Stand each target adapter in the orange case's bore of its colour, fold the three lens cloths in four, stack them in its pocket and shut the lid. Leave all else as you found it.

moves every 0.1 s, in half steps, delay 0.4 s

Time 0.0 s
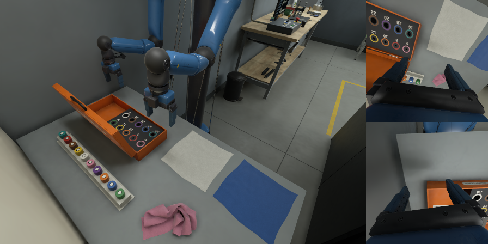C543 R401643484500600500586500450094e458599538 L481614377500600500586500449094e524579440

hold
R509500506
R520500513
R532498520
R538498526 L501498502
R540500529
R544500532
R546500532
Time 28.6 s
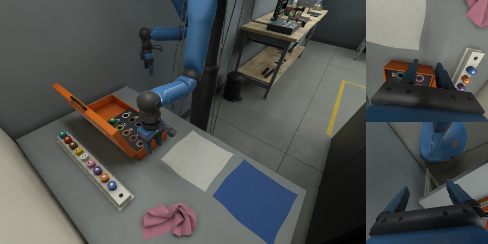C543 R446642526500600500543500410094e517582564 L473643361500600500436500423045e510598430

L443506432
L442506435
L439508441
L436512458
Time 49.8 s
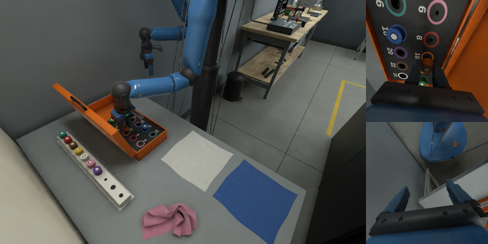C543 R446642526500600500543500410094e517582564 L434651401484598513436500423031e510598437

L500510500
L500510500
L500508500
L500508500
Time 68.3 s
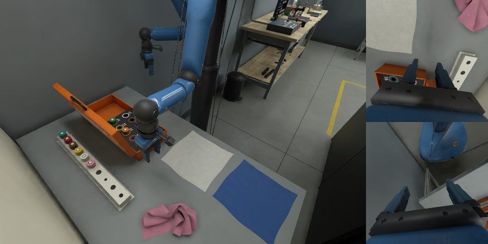C543 R446642526500600500543500410094e517582564 L469645353500600500436500423045e505596420

L444506434
L443504444
L442504464
L438504492
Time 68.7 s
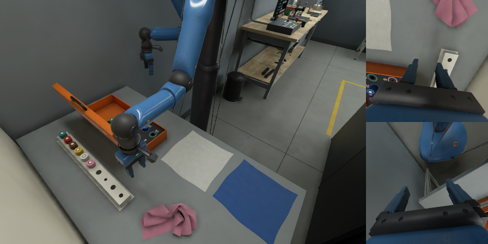C543 R446642526500600500543500410094e517582564 L457646337501600500436501423045e495588404

L435502524
L432500545
L433500554
L434502556
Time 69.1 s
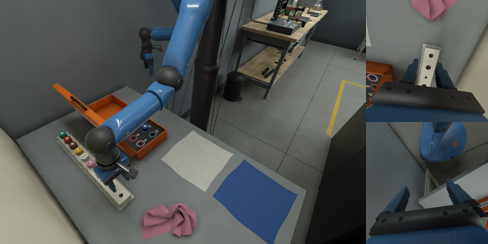C543 R446642526500600500543500410094e517582564 L444648327501600500436501423045e485579394

L431504555
L431502555
L434502556
L441506553
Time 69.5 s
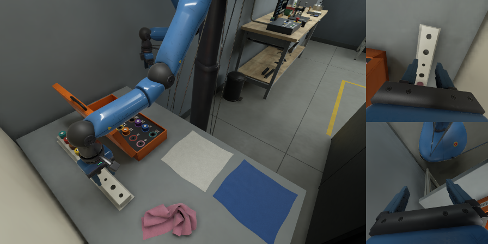C543 R446642526500600500543500410094e517582564 L427648339500600500436500423045e479578398

L451510550
L465516539
L481524522
L492524510
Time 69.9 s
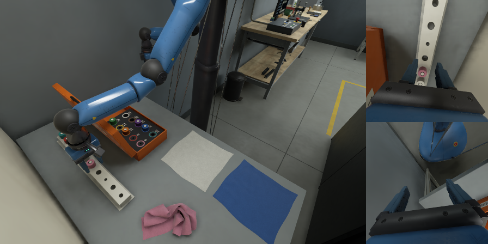C543 R446642526500600500543500410094e517582564 L414649349500600500436500423045e472577403

L496518505
L498510501
L500504500
hold
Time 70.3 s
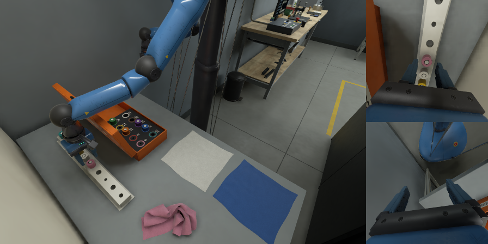C543 R446642526500600500543500410094e517582564 L407653357501600500437500423045e468575404

hold
L500502500
L500506500
L500512500
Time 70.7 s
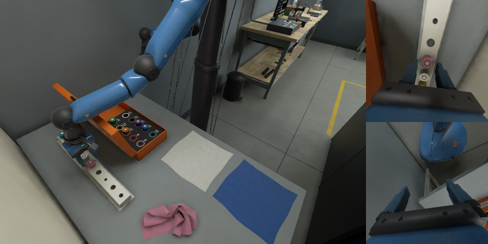C543 R446642526500600500543500410094e517582564 L407655357500600500436500423045e468575404

L500518500
L500520500500502500500
L500518500
L500514500
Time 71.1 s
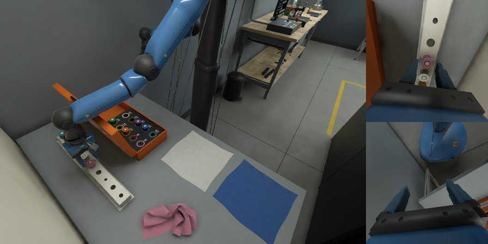C543 R446642526500600500543500410094e517582564 L407657357500600500436500423045e467574403

L500508500
hold
hold
L500500500500500500460
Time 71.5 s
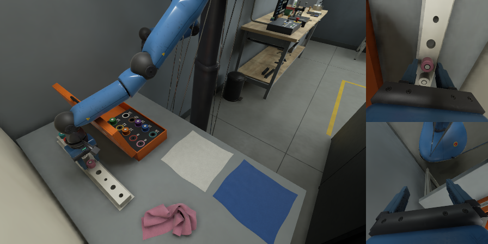C543 R446642526500600500543500410094e517582564 L407661357500600500436500423045e465571402

L500500500500500500460
L500498500500500500460
hold
hold
L500500500500500500468
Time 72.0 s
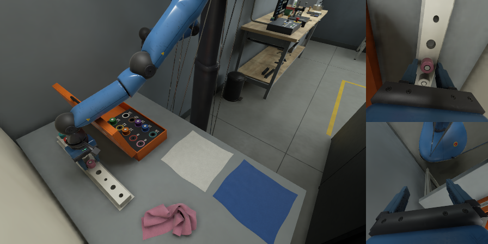C543 R446642526500600500543500410094e517582564 L407662357500600500436500423045e465571402

hold
hold
hold
hold
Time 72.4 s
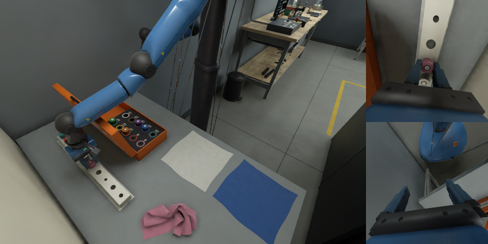C543 R446642526500600500543500410094e517582564 L407661357500600500436500423031e465571402

hold
L502494499
L502486499
L501474502
L501460502
L506450494
L514448484
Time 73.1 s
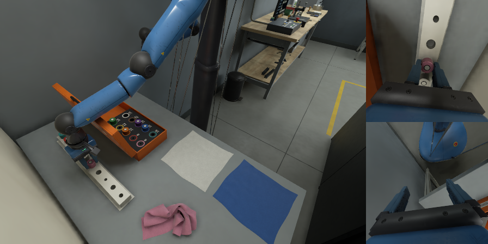C543 R446642526500600500543500410094e517582564 L407660357500600500436500423031e466572402

L530458469
L546474452
L559486444
L566494444
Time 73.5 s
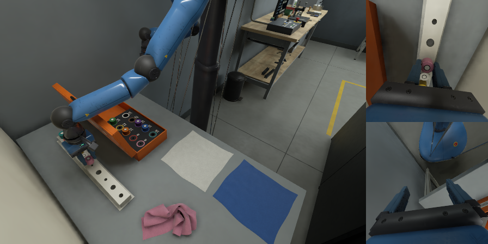C543 R446642526500600500543500410094e517582564 L408650355500600500436500423031e470576404

L567496446
L566496447
L566496447
L567496448
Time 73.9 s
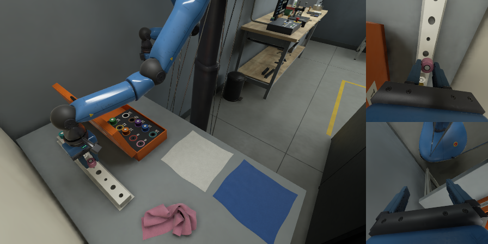C543 R446642526500600500543500410094e517582564 L419646345500600500436500423031e476578400

L567496448
L566496458
L562496487
L559494522
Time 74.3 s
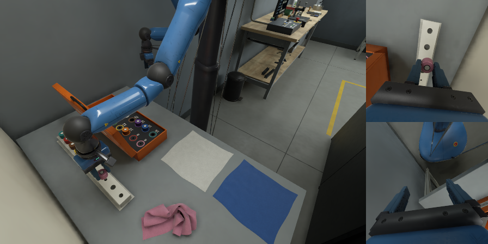C543 R446642526500600500543500410094e517582564 L433646333500600500436500423031e483579396

L557494549500500500500
L556492562
L554492567
L554494567
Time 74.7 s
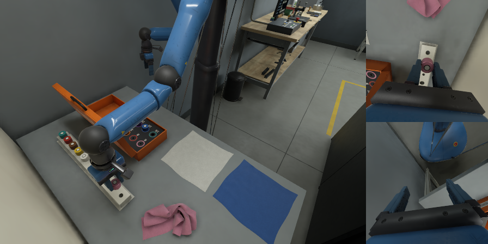C543 R446642526500600500543500410094e517582564 L448645328500600500436500423031e490583397

L553496566
L553496566
L553494566
L550494565
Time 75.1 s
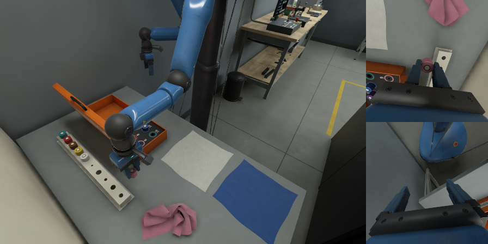C543 R446642526500600500543500410094e517582564 L461643343500600500436500423031e500592412

L533494564
L509494563
L476494560
L449496558
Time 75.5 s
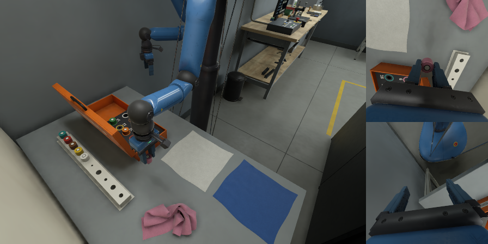C543 R446642526500600500543500410094e517582564 L472642356500600500436500423031e509597427

L436496557
L436498557
L443500552501498502500
L452506544
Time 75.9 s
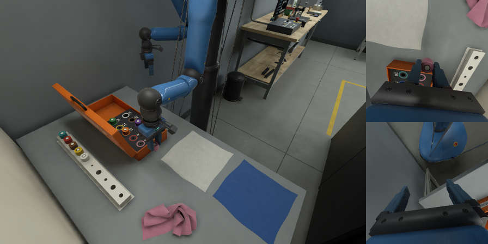C543 R447642526500600500543500410094e517582564 L471641369500600500436500423031e513599436

L467518530
L482530516
L492534505
L497532499
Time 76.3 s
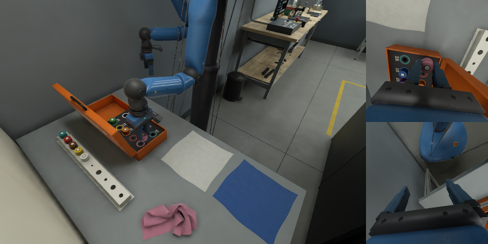C543 R446642526500600500543500410094e517582564 L457641382500600500436500423031e512599437

L500522500
L500512500
hold
L500500500
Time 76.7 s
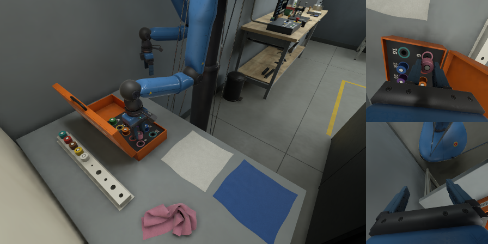C543 R446642526500600500543500410094e517582564 L454647385500600500436500423031e513599438

hold
hold
hold
L500500500
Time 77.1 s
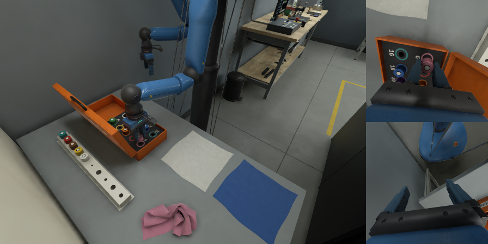C543 R446642526500600500543500410094e517582564 L454650385500600500436500423031e513599438

L500502500
hold
L500502500
L500504500
L500504500
L500506500
L500508500
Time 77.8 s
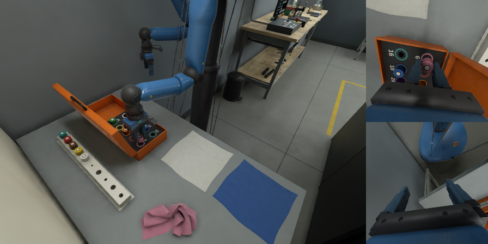C543 R446642526500600500543500410094e517582564 L454650384500600500436500423031e513599438

L501510502
L500510500
L500510500
L500510500
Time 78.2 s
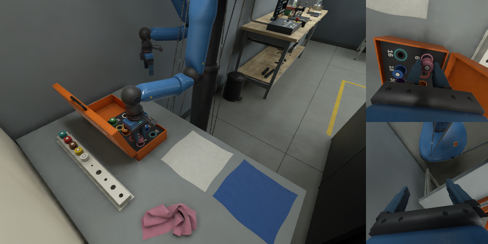C543 R446642526500600500543500410094e517582564 L454652384500600500436500423031e513599438

L500510500
L500510500
L500510500
L500508500
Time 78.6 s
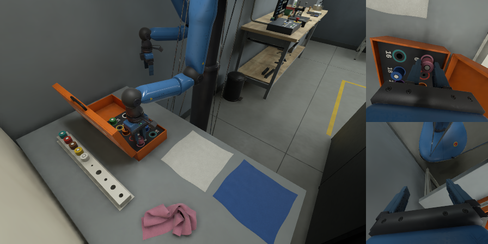C543 R446642526500600500543500410094e517582564 L454654384500600500436500423031e513599438

L500504500
L500502500
hold
hold
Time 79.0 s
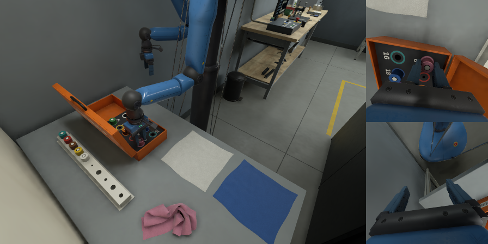C543 R446642526500600500543500410094e517582564 L454656384500600500436500423031e513599438

L500500500500500500514
hold
hold
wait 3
L501496502
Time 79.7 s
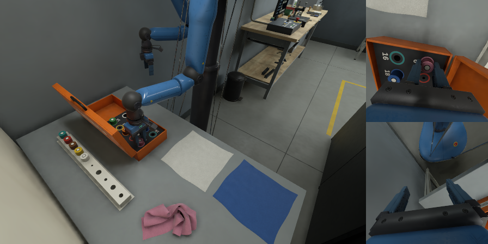C543 R446642526500600500543500410094e517582564 L454657384500600500436500423031e513599438

L501486502
L503472498
L507458493
L519456481
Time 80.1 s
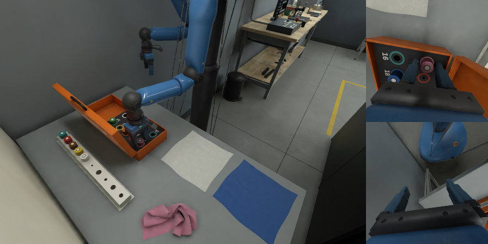C543 R446642526500600500543500410094e517582564 L454657384500600500436500423045e513599438

L538466467
L553478453
L562486444
L564490441
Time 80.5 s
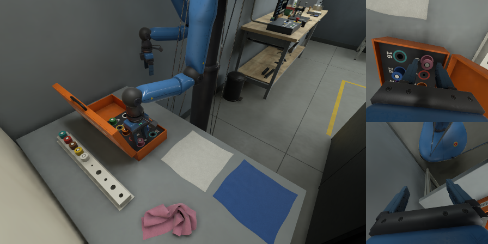C543 R446642526500600500543500410094e517582564 L456650383500600500436500423045e513599438

L560492441
L540494439
L510498437500500500500
L480502435501500502500
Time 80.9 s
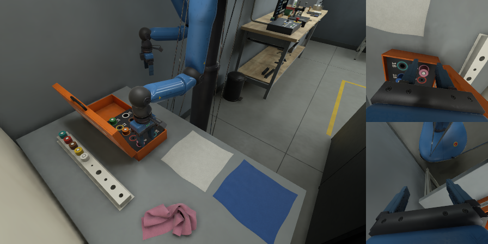C543 R446642526500600500543500410094e517582564 L469645371499600500436500423045e513599436

L458504434
L446506433501500502500
L443506432502500503500
L444504434502500503500
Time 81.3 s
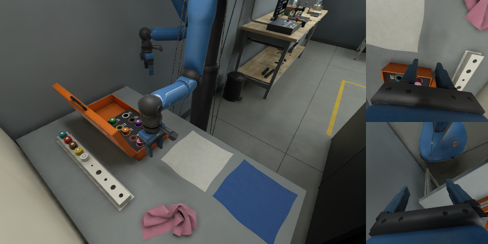C543 R447642526500600500543500410094e517582564 L472645357498600501436500423045e509597427

L442504435502500503500
L442504435502500503500
L442504435502500503500
L442504449500500504500
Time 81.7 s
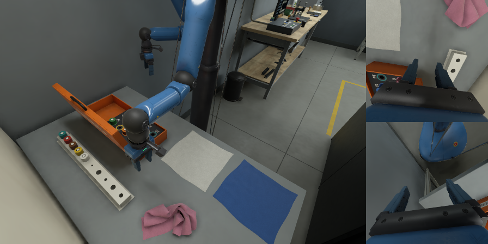C543 R446642526500600500543500410094e517582564 L462646344497600503436500423045e500592410

L439504475500500504500
L437502504
L433500533
L432500550
